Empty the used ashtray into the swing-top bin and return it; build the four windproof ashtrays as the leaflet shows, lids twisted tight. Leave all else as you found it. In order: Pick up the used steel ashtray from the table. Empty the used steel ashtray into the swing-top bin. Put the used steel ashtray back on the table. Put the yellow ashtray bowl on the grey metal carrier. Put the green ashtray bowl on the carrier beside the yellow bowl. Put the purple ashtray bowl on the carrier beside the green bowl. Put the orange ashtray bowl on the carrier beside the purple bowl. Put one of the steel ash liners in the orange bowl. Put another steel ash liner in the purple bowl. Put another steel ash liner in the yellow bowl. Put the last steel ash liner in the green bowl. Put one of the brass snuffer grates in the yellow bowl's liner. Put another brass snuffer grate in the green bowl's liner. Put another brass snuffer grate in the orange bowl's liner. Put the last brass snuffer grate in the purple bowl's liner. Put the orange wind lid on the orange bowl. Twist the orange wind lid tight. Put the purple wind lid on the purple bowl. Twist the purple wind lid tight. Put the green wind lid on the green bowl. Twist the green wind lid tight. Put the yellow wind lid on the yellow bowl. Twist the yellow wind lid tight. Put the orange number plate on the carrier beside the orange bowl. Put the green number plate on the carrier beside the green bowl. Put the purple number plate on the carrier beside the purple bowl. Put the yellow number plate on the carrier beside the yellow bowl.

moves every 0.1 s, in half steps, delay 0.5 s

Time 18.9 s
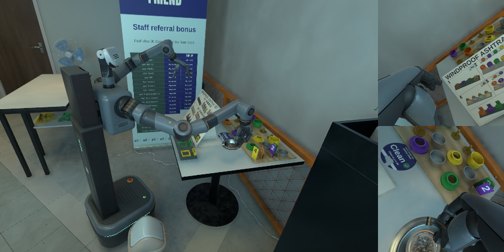C528 R576653487461589477575545548000t517539622i524557623m506552624r487542557e496623461 L487590608500600500405500469096t517513622i529394623m506393625r482393621e386578628

R499500498 B548497441
B540498451
L495498498 B529499465
R496494502 B516499483
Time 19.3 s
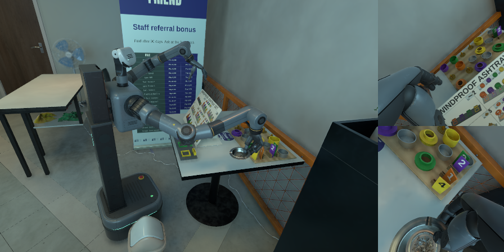C528 R585654463457589485583546533000t517539622i524556623m506552624r487542557e500623453 L520591598499600500401499487096t517513622i529394623m506393625r482393621e420578636

L491496505 B502500492
R496494505 L489496505 B492500489
B485500476
R495498496 L496496493 B479500460
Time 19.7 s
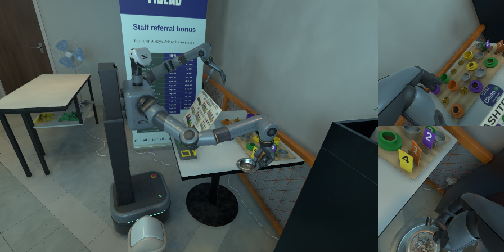C528 R589654439455589493587546518000t517539622i524556623m506552624r487542557e504623444 L549591584499600500400499504096t517513622i529394623m506393625r482393621e459578638

Ri500496499m500491495r500501499 B472501446
R496500493 B467502436
B463502430
B459503427
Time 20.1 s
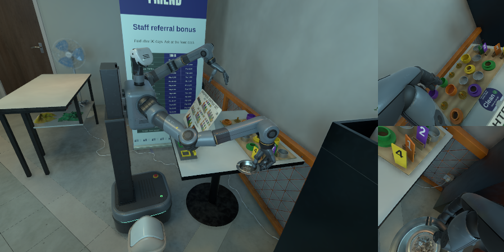C528 R586653435455589494588546515000t517539622i524556623m506552624r487542557e503623442 L550591580499600500400499507096t517513622i529394623m506393625r482393621e466578637

L498500501 B457503423
B457503422
R497498499 B458503424
R498498501 B460503428
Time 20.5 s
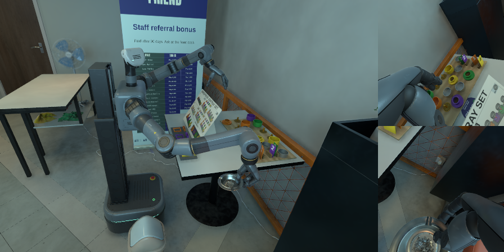C528 R556654403454589501589546501000t517539622i524557623m506552624r486543556e478623426 L544591553499600500403499523096t517513622i529394623m506393625r482393621e469578625

L500498504 B463503435
R502498504 B467502444
B473502456
R506500504 L505502504 B480501467
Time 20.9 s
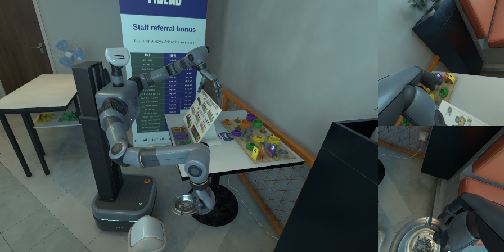C528 R504654370456589512587546481000t517539622i524557623m506552624r486543556e435623410 L527591518499600501410499545096t517513622i529394623m506393625r482393621e470578605

B488501479
R506500504 L506504504 B495501491
R506500504 L505502504
R505500502
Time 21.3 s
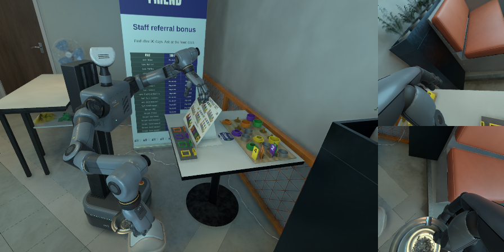C528 R461653353459589519582545466000t517539622i524557623m506552624r486543556e393623403 L509591495500600501420499559096t517513622i529394623m506393625r482393621e468577588

L501500502
R497498499500498500500t500514495m500490495
hold
hold
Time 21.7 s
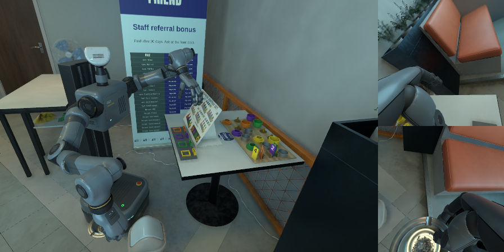C528 R442653348460589522580545460000t517539622i524557623m506552624r486543556e378623403 L500591486500600501424499565096t517513622i529394623m506393625r482393621e466578582

hold
B500500500
hold
R493512517500494500500
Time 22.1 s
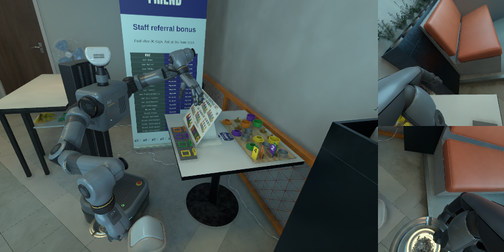C528 R443654348460589522580546461000t517539622i524557623m506552624r486543556e379623403 L501591487500600501424499565096t517513622i529394623m506393625r482393621e466578583

R484530540499486498500
R476546557499480498500
R470554569499476498500
R468560577499474498500
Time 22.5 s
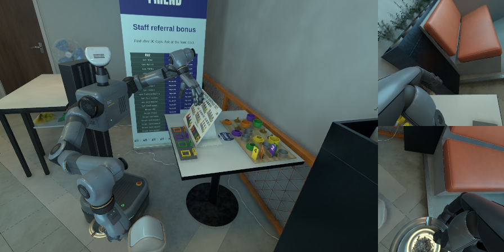C528 R443653348460589522580546461000t517539623i524557623m506552624r486543556e379623403 L501591487500600501424499565096t517513622i529394623m506393625r482393621e466578582

R467562580500474500500
R466562578500474500500
R466564578501472497500
R463562577501472497500
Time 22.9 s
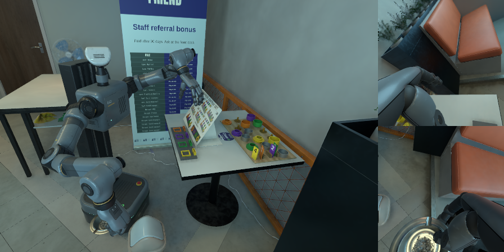C528 R439661357459590516584544470000t517539623i524557623m506552624r486543556e370629404 L501591487500600501424499565096t517513622i529394623m506393625r482393621e466578582

R462562576500474500500
R463562577500474500500
R465562576502472499500
R463562577502472499500
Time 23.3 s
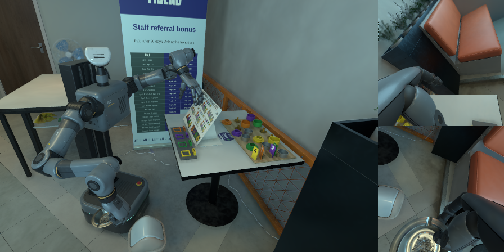C528 R432674374458590506589543487000t517539623i524557623m506552624r486543556e354639408 L501591487499600501424499565096t517513622i529394623m506393625r482393621e466578582

R462564576499474498500
R462562576499474498500
R462560576502474499500
R468552564502478499500
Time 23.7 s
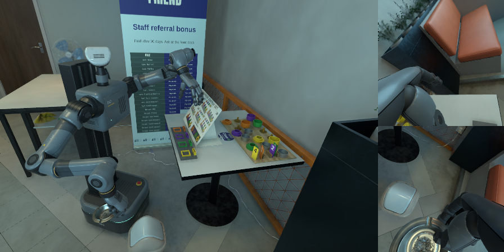C528 R424688391459591497591541505000t517539623i524557623m506552624r486543556e340646415 L501591487499600501424499565096t517513622i529394623m506393625r482393621e466578582

R475540549500484500500
R487522527500490500500
hold
R498500501
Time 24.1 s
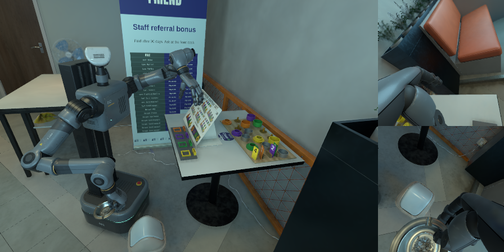C528 R416701407462592489589540523000t517539623i524557623m506552624r486543556e328649423 L500591487500600501424499565096t517513622i529394623m506393625r482393621e466578582

hold
hold
hold
hold
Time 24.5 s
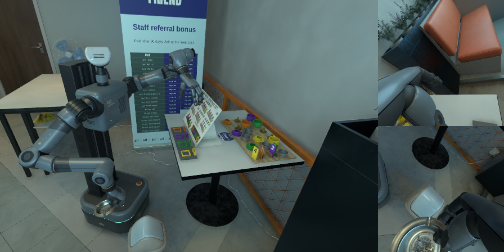C528 R412708416464592485586539532000t517539623i524557623m506552624r486543556e322649428 L500591487500600501424499565096t517513622i529394623m506393625r482393621e466578582

R500502500 L500502500
R500508500e500510500 L500508500e500510500
R501520502e500522500 L500520500e500520500
R501530502e500532500 L500532500e500532500
